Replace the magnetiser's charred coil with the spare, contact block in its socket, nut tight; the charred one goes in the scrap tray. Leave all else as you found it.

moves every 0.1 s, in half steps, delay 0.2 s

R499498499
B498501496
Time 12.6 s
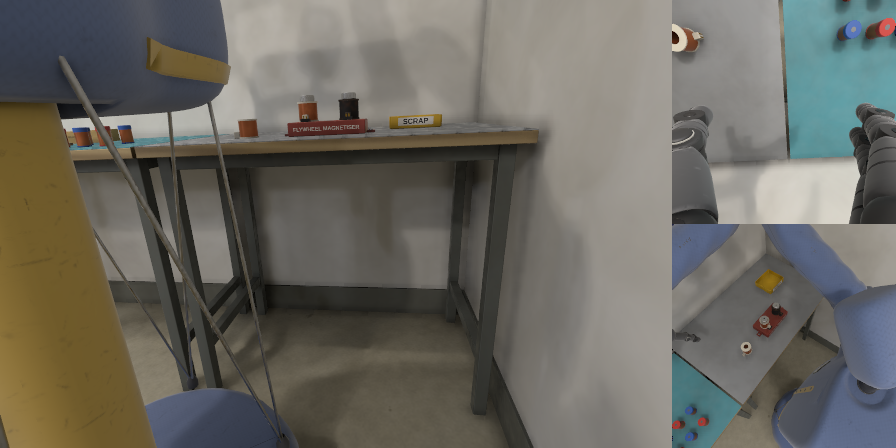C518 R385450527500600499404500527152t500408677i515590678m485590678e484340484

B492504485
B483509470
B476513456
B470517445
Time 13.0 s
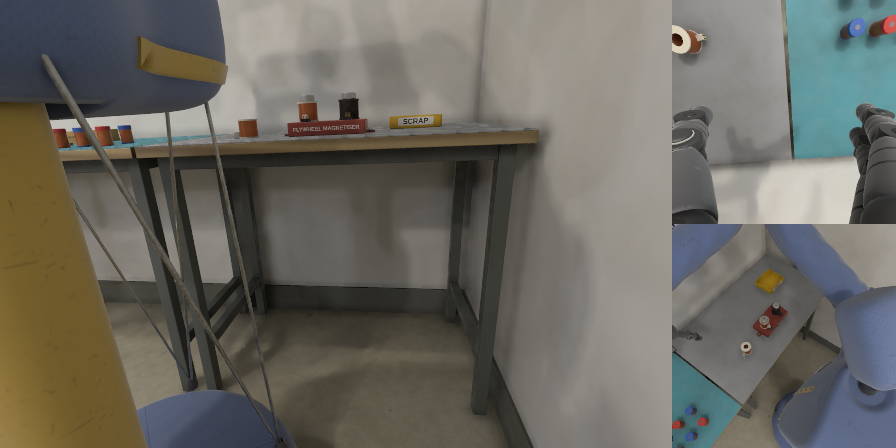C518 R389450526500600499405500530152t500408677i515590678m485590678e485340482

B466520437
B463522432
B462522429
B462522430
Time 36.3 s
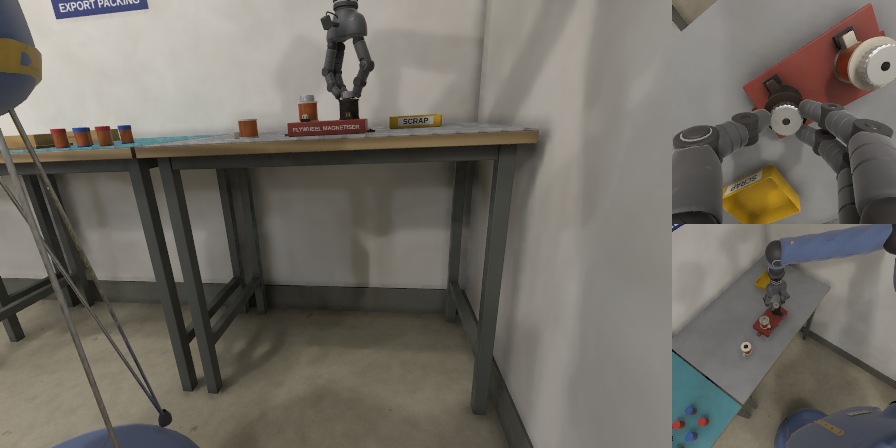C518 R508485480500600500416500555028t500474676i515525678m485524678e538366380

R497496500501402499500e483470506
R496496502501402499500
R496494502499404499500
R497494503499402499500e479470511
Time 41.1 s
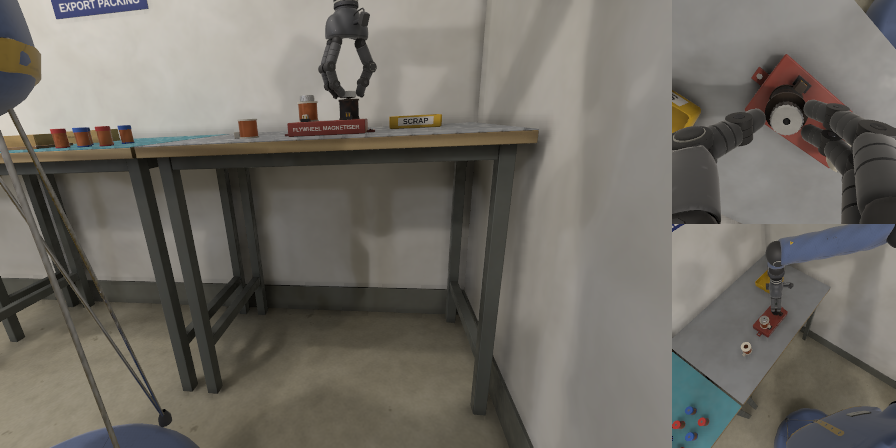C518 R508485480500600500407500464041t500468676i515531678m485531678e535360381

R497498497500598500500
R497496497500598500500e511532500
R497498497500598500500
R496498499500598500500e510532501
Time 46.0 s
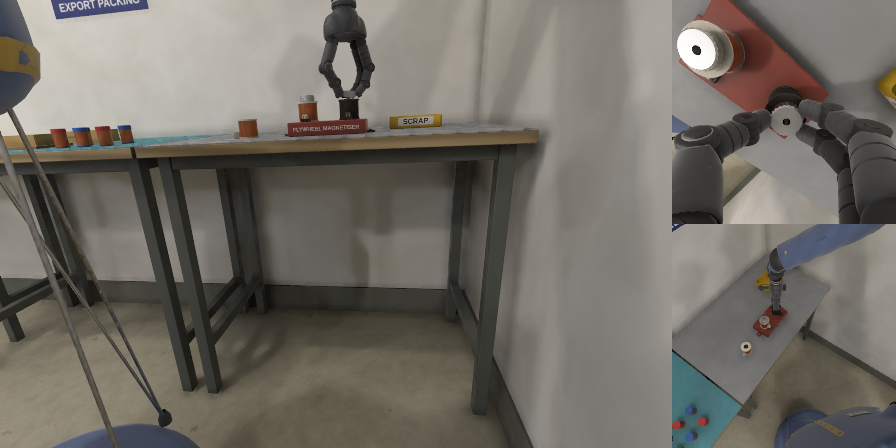C518 R507485479500600500586500550027t500475676i515525678m485525678e503325391

Rt500509497i500492498m500493498
R497496500500508500500t500504499i500496499m500497499e514514500
R497496500500516500500t500499500i500501500m500501500e535528492
R499496501500544500500t500498500i500502500m500501500e558544485
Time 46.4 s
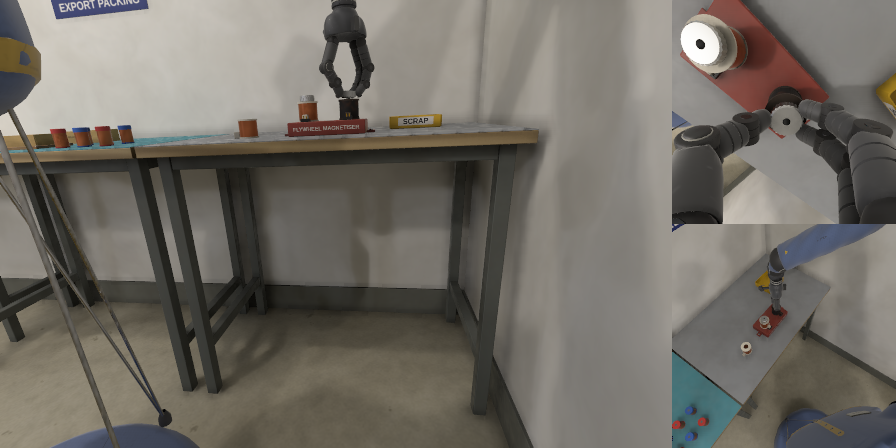C518 R507485479500600500585500553027t500475676i515525678m485525678e504326391

R499498501500580500500t500497500i500503500m500503500
R496498502500600500500t500497500i500504500m500504500
R494498503500604500500t500496500i500504500m500504500
R497498503500604500500
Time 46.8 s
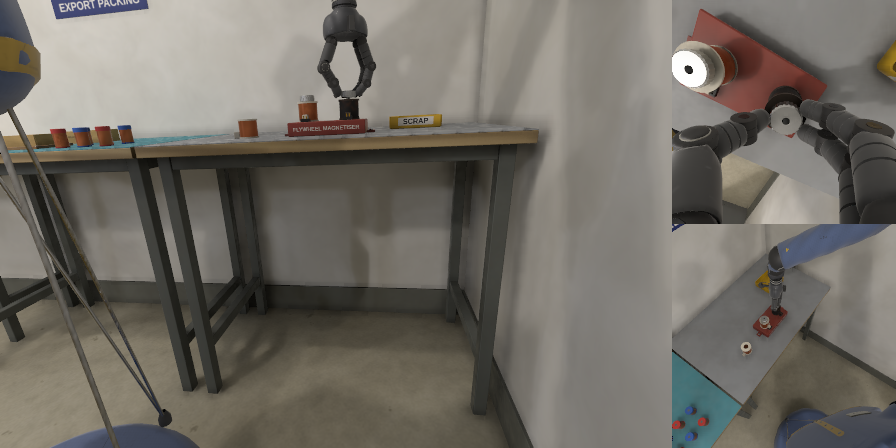C518 R507485480500600500599500510034t500471677i515528678m485528678e516335387

R499500501500602500500i500501500
R499498501500602500500
R499498501500602500500e527538498
R499498501500600500500
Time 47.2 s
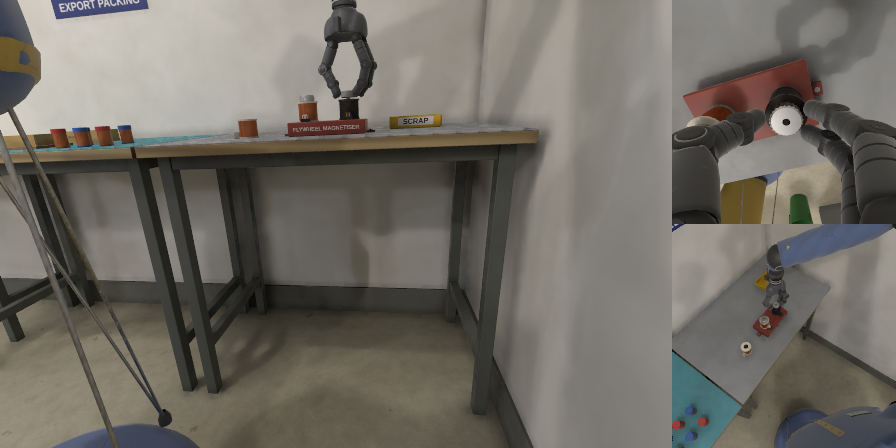C518 R507485480500600500578500437040t500468677i515531678m485531678e524343384

R497496500500598500500
R497498500500598500500
R500498500500600500500e520538499
R500498500500600500500
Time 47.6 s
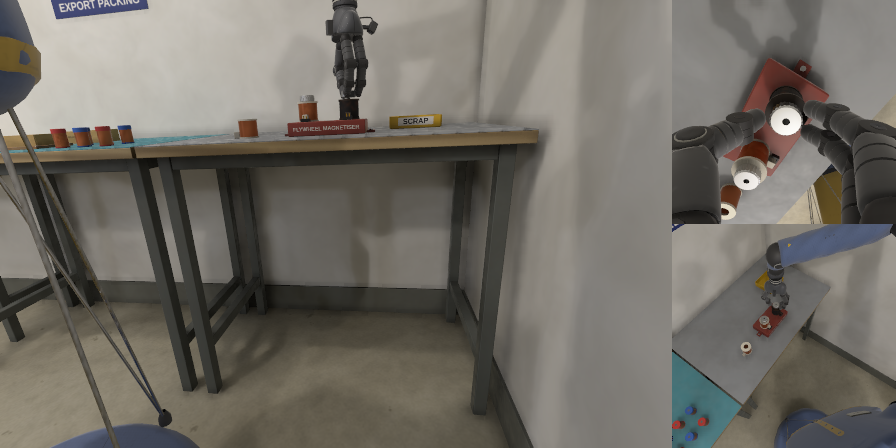C518 R507484480500600500512500401040t500468677i515531678m485531678e530351382

R499498499500598500500
R499498499500598500500
R499498499500598500500e516534501
R499498499500598500500
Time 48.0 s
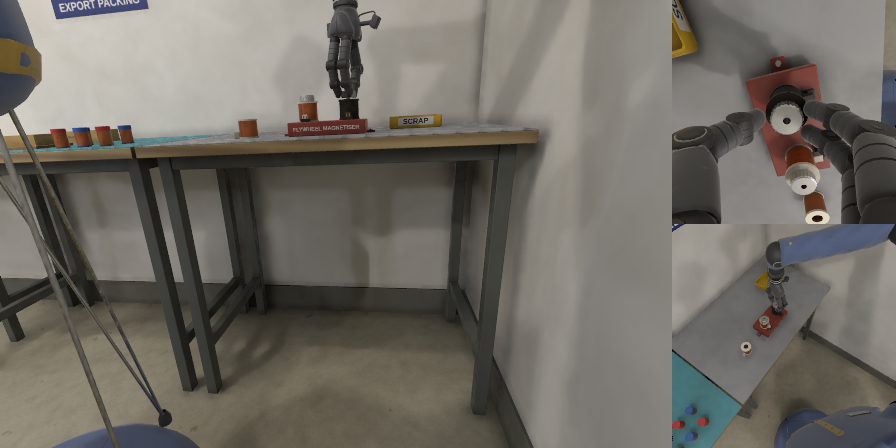C518 R507485480500600500441500419040t500468677i515531678m485531678e535359381

R499498499500600500500
R496498499500600500500e513534501
R497498497500598500500
R497498497500596500500
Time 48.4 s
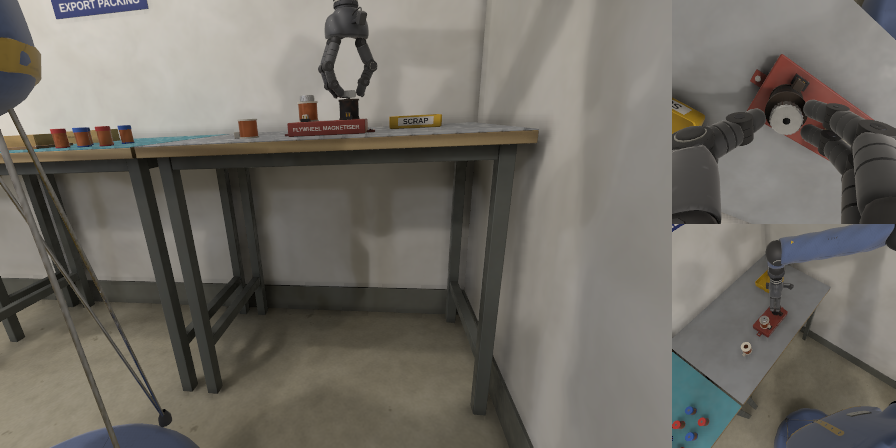C518 R508485480500600500404500473040t500468677i515531678m485531678e538364380

R497498497500596500500e510532501
R496498499500596500500
R496498499500594500500
R494498500500594500500e508526500
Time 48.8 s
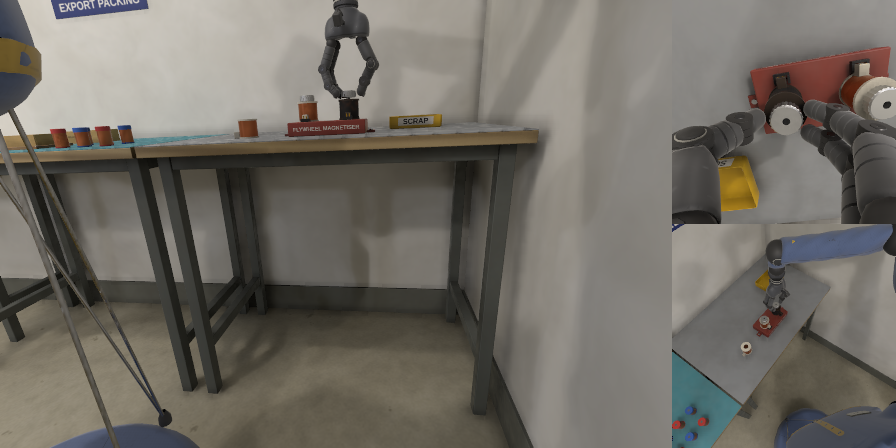C518 R508485480500600500411500545040t500468677i515531678m485531678e540370380

R493498499500594500500
R496498499500592500500
R497498500500590500500e506526503
R496498499500590500500e501508501
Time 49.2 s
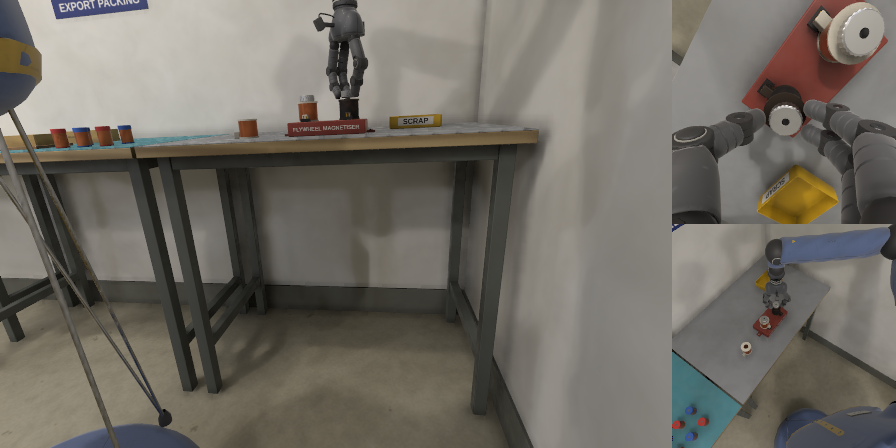C518 R507485480500600500463500593040t500468677i515531678m485531678e542376380

R494496500500588500500e496490502
R494496500500586500500
R494496500501572499500e503510500
R497500500501540499500
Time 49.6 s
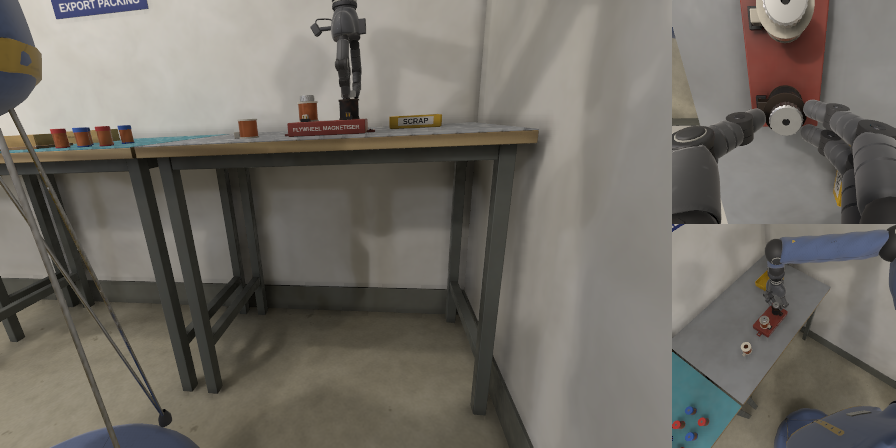C518 R507485480500600500530500595040t500468677i515531678m485531678e542377380

hold
hold
hold
R497496500500498500500t500505500i500495500m500495500e499498501
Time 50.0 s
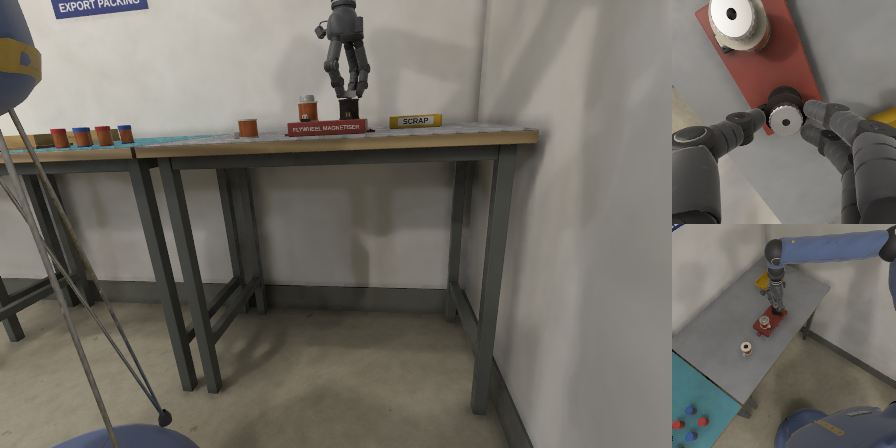C518 R507485480501600500560500580040t500468677i515531678m485531678e542378380

R499496499500496500500e496488502
R499496499500492500500t500505500i500495500m500495500e494480500
R497498500500484500500t500505500i500495500m500495500e493478502
R497496500500454500500t500502499i500498499m500498499
